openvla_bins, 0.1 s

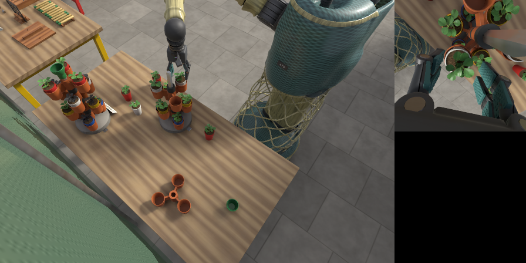R -86 -281 1104, 0 51 86, -99 -14 8, 63. Base. Camera 1129, 0 -50 -86

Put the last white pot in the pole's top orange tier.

113 120 125 130 130 129 144 128 128 128
